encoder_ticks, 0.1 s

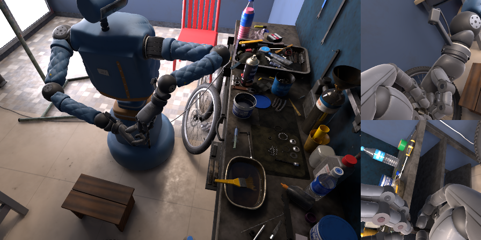R joints 83 -5 -91 71 -84 9 -93, 504 310 85, -42 90 4, 81 40 -44, 0, tips 17 36 108, 24 52 109, 6 45 63, -14 43 56. L joints 145 76 -125 121 98 -54 4, 503 305 126, 1 0 -100, -78 62 -1, 10, tips 17 -33 124, 25 -60 124, 6 -61 125, -13 -41 67. Torso joints 214. Camera 1057 563 876, -63 -13 -76, -20 98 0
2993,1990,1011,2861,1089,2147,995,0,17,36,108,24,52,109,6,45,63,-14,43,56,3696,2917,629,3427,3165,1438,2099,10,17,-33,124,25,-60,124,6,-61,125,-13,-41,67,214

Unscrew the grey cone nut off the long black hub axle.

2998,1990,1007,2862,1086,2145,1003,0,23,50,102,23,33,90,6,45,63,-13,43,56,3664,2915,680,3493,2984,1372,2434,0,17,-37,123,25,-59,124,6,-61,125,-13,-41,67,213
